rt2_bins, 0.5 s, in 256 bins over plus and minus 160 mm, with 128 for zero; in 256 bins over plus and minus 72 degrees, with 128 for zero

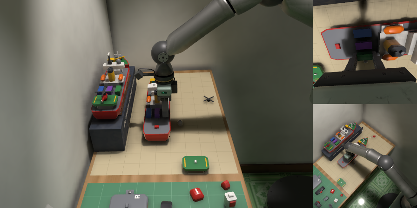R 687 17 70, 0 0 -100, 0 -100 0, 41. Camera 660 850 649, 6 -83 -55, -100 -3 -6

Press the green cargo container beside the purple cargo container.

0 128 128 120 128 128 128 178
